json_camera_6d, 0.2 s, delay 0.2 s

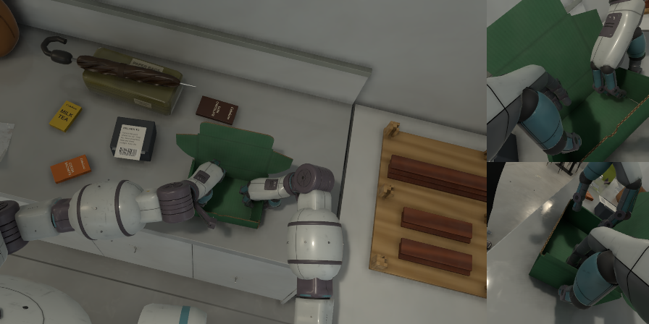R 48 129 1395, -10 41 90, -97 -26 1, 23, tips 21 38 152, 30 80 154, 6 83 153. L -98 79 1328, -3 32 95, -46 84 -30, 60, tips 21 -19 153, 30 -98 155, 6 -99 155. Base. Camera 1342, 9 -42 -90
{"right": {"position": [0.048, 0.129, 1.395], "rotation": [-0.236, 0.873, -0.427, -0.966, -0.257, 0.009], "gripper": 0.023, "thumb": [0.021, 0.038, 0.152], "index": [0.030, 0.080, 0.154], "middle": [0.006, 0.083, 0.153]}, "left": {"position": [-0.098, 0.079, 1.328], "rotation": [0.889, 0.442, -0.118, -0.457, 0.839, -0.296], "gripper": 0.060, "thumb": [0.021, -0.019, 0.153], "index": [0.030, -0.098, 0.155], "middle": [0.006, -0.099, 0.155]}, "base": [0.000, 0.000, 0.000]}

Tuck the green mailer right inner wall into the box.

{"right": {"position": [0.046, 0.134, 1.402], "rotation": [-0.236, 0.869, -0.435, -0.972, -0.204, 0.119], "gripper": 0.003, "thumb": [0.024, 0.054, 0.148], "index": [0.030, 0.072, 0.152], "middle": [0.006, 0.078, 0.153]}, "left": {"position": [-0.051, 0.144, 1.292], "rotation": [0.900, 0.424, -0.101, -0.431, 0.901, -0.058], "gripper": 0.070, "thumb": [0.021, -0.013, 0.153], "index": [0.030, -0.103, 0.155], "middle": [0.006, -0.103, 0.155]}, "base": [0.000, 0.000, 0.000]}
